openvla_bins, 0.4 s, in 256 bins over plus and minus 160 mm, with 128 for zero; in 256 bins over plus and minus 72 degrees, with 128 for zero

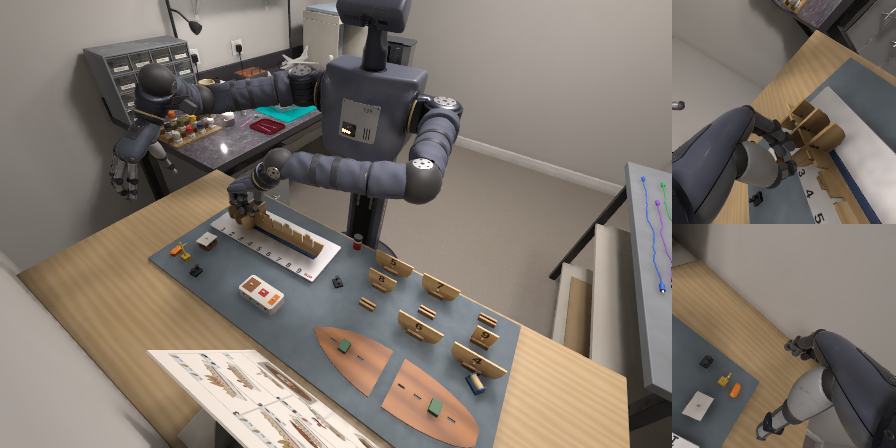R -430 -97 718, -6 74 67, -45 58 -67, 96, tips 15 -12 123, 21 106 124, 4 106 125, -13 107 122, -28 104 102. L -247 -38 857, -21 79 58, 82 46 -33, 10, tips 15 -35 125, 24 -59 125, 7 -60 126, -10 -43 59, -22 -40 54. Base. Camera 671, 6 -74 -67

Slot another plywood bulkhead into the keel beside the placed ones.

128 128 128 128 128 128 255 128 128 128 128 128 128 128 128 128 128 128 128 128 128 128 195 150 85 130 111 113 25 128 128 128 128 128 128 128 128 128 128 130 131 128 128 129 128 128 128
